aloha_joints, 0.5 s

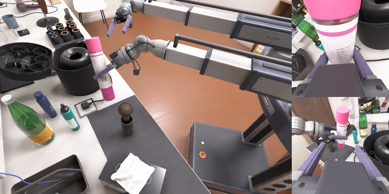R joints 12 204 218 77 -103 -72, 851 -109 1065, -2 97 -22, 93 -6 -35, 80. L joints -12 121 121 -39 -47 24, 862 117 983, 76 32 -57, 11 -92 -36, 55. Torso joints 629. Camera 548 601 1474, 13 -63 -76, -97 -23 2
[-0.201, 0.121, 0.121, -0.685, -0.821, 0.418, 0.68, 0.209, 0.204, 0.218, 1.341, -1.794, -1.252, 0.99, 0.629]

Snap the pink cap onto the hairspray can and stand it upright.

[-0.193, 0.119, 0.119, -0.927, -0.912, 0.903, 0.50, 0.212, 0.205, 0.219, 1.351, -1.800, -1.247, 0.99, 0.629]
